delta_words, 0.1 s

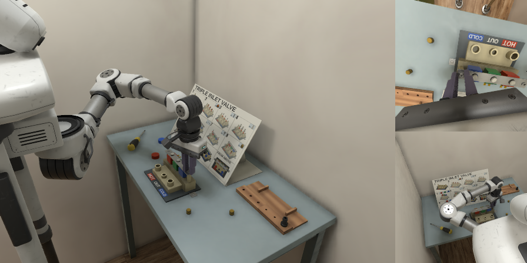R -22 558 783, 0 100 1, -81 0 59, 16. Base. Camera 646, 1 47 88, 100 -1 0

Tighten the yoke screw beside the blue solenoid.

R ccw 31 B500500500
